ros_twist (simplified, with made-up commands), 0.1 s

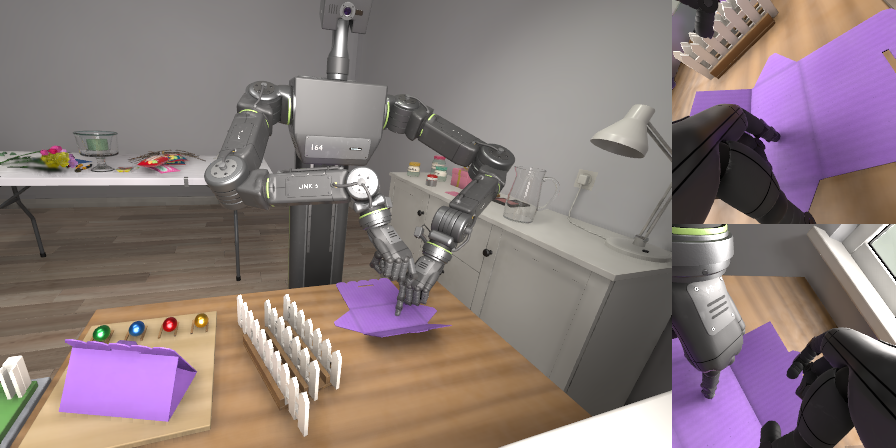R 523 31 101, -3 -2 -100, 87 49 -4, 29, tips 13 9 91, 13 64 92, 5 37 62, -8 34 55, -18 33 50. L 486 111 14, -5 9 -99, -44 89 10, 61, tips 13 11 103, 13 -89 104, 5 -37 62, -9 -33 56, -18 -33 50. Base. Camera 1037 -229 424, -91 24 -35, 23 97 7

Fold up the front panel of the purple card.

right_twist: {linear: {x: -0.215, y: -0.032, z: -0.080}, angular: {x: 0.05, y: -0.10, z: -0.01}}
right_gripper: {position: 0.031}
right_thumb: {thumb_x: 0.000, thumb_y: 0.000, thumb_z: 0.000}
right_index: {index_x: 0.000, index_y: 0.000, index_z: 0.000}
right_middle: {middle_x: 0.000, middle_y: 0.000, middle_z: 0.000}
right_ring: {ring_x: 0.000, ring_y: 0.000, ring_z: 0.000}
right_little: {little_x: 0.000, little_y: 0.000, little_z: 0.000}
left_twist: {linear: {x: 0.000, y: 0.000, z: 0.000}, angular: {x: 0.00, y: 0.00, z: 0.00}}
left_gripper: {position: 0.061}
left_thumb: {thumb_x: 0.000, thumb_y: 0.000, thumb_z: 0.000}
left_index: {index_x: 0.000, index_y: 0.000, index_z: 0.000}
left_middle: {middle_x: 0.000, middle_y: 0.000, middle_z: 0.000}
left_ring: {ring_x: 0.000, ring_y: 0.000, ring_z: 0.000}
left_little: {little_x: 0.000, little_y: 0.000, little_z: 0.000}
cmd_vel: {linear: {x: 0.000, y: 0.000}, angular: {z: 0.00}}
